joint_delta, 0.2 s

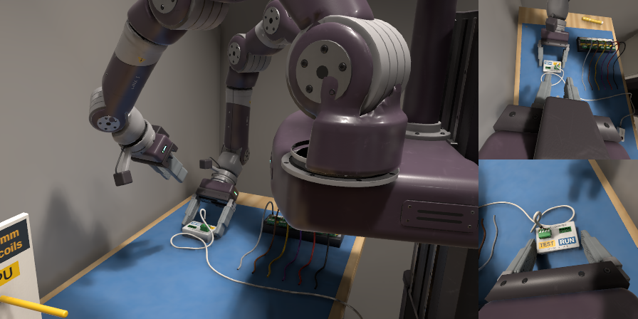R joints 45 69 36 71 59 49 4, 353 -278 18, 21 71 -68, 96 -29 0, 85. L joints -28 32 65 42 59 55 -125, 385 -165 194, -29 -64 -71, -92 38 3, 28. Torso joints 884. Base. Camera 87 665 493, 18 -94 -29, -98 -19 2

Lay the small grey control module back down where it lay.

R464446532539545419483501 L501501499499499501500500 B500500500
